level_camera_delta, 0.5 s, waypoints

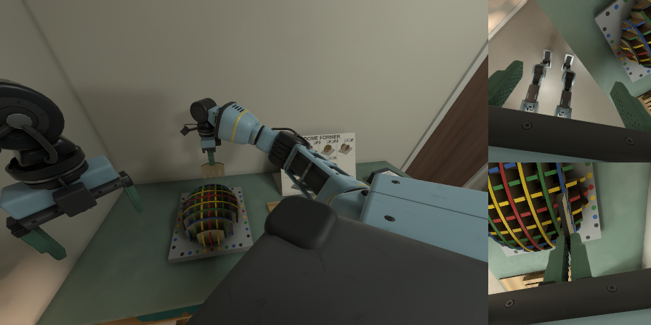R -132 373 550, 1 100 -1, -16 2 99, 5. L -260 265 181, 0 100 0, 66 0 75, 110. Base. Head -49 34. Camera 623, 0 56 83, 100 0 0

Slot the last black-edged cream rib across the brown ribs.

R473540523502499501495 L500500500 B500500500
